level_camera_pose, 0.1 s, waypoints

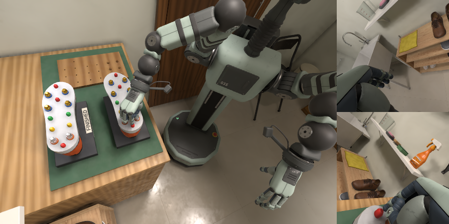R -47 535 278, -5 95 -30, -48 -29 -83, 0, tips 18 37 68, 15 40 104, 5 37 63, -9 34 56. L 350 488 76, 0 100 0, 38 0 92, 81, tips 13 10 103, 18 -89 104, 3 -89 105, -11 -90 102. Base. Camera 737, 13 84 52, 99 -15 0
R488634320495595470452471417000t500500500i500500500m500500500r500500500 L587622269500600500538500592081t500500500i500500500m500500500r500500500 B500500500

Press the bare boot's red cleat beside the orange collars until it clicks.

R488634319495595470452471417000t501500500i500501501m501500500 L588622269500600500538500592081
